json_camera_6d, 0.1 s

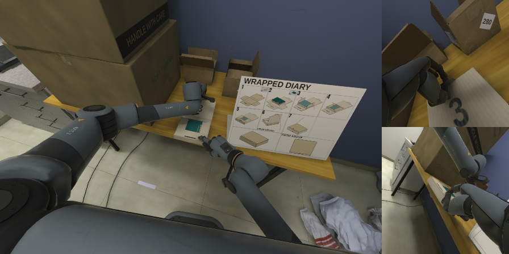R 83 97 641, -26 22 94, -50 -86 6, 0, tips 35 77 94, 30 110 120, 6 41 64, -13 38 59. L 60 -160 799, 6 40 92, -27 89 -37, 0, tips 17 -35 108, 24 -49 109, 6 -45 63, -14 -42 57. Base. Head 9 53. Camera 1330, 0 -60 -80
{"right": {"position": [0.083, 0.097, 0.641], "rotation": [-0.827, 0.454, -0.331, -0.500, -0.864, 0.065], "gripper": 0.000, "thumb": [0.035, 0.077, 0.094], "index": [0.030, 0.110, 0.120], "middle": [0.006, 0.041, 0.064], "ring": [-0.013, 0.038, 0.059]}, "left": {"position": [0.060, -0.160, 0.799], "rotation": [0.961, 0.225, -0.159, -0.269, 0.889, -0.370], "gripper": 0.000, "thumb": [0.017, -0.035, 0.108], "index": [0.024, -0.049, 0.109], "middle": [0.006, -0.045, 0.063], "ring": [-0.014, -0.042, 0.057]}, "base": [0.000, 0.000, 0.000], "head": [0.151, 0.930]}

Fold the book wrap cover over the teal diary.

{"right": {"position": [0.083, 0.101, 0.644], "rotation": [-0.828, 0.454, -0.329, -0.504, -0.860, 0.082], "gripper": 0.000, "thumb": [0.035, 0.077, 0.094], "index": [0.029, 0.102, 0.123], "middle": [0.006, 0.041, 0.064], "ring": [-0.013, 0.037, 0.060]}, "left": {"position": [0.058, -0.171, 0.772], "rotation": [0.962, 0.220, -0.163, -0.249, 0.952, -0.181], "gripper": 0.000, "thumb": [0.018, -0.044, 0.104], "index": [0.023, -0.042, 0.104], "middle": [0.006, -0.045, 0.063], "ring": [-0.013, -0.042, 0.057]}, "base": [0.000, 0.000, 0.000], "head": [0.150, 0.930]}
